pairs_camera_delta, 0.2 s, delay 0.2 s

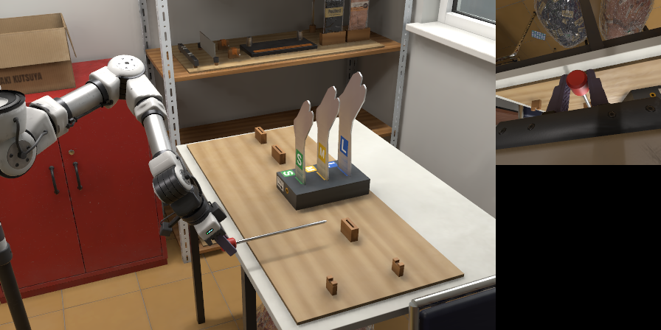R -46 190 1282, 52 66 54, -34 -43 84, 27. Base. Camera 827, -3 -88 -47

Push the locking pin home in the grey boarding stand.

position x=-62 y=-32 z=+81 rotation rx=+0.2 ry=-0.2 rz=+0.0 grip=-27 | base forward=+0 left=+0 turn_left=+0.0
